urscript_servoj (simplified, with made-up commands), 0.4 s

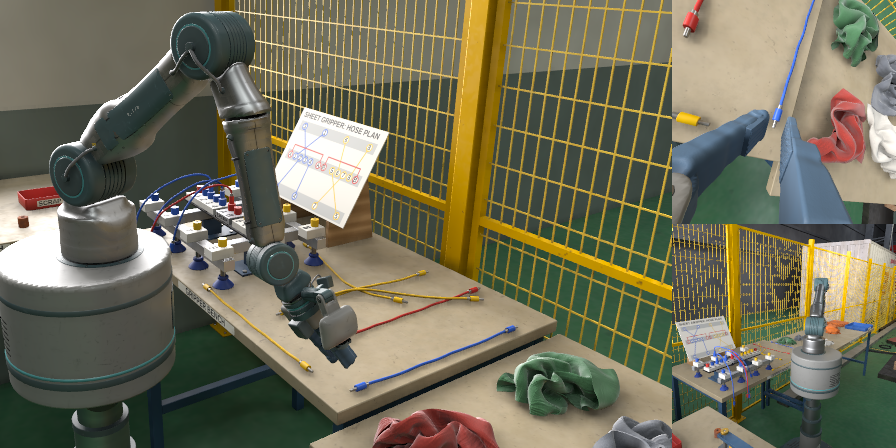R joints 57 44 124 123 26 -13, 402 -400 926, 55 -16 -82, 18 -94 30, 20. Torso joints 296. Base. Camera -146 -1365 1599, 44 83 -34, 89 -46 4
servoj([0.9901, 0.7620, 2.1576, 2.1437, 0.4583, -0.2190])
rq_move(198)
set_torso([0.296])
set_base([0.000, 0.000, 0.0000])

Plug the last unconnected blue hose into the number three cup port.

servoj([0.9336, 0.8934, 2.0487, 2.2761, 0.4637, -0.2914])
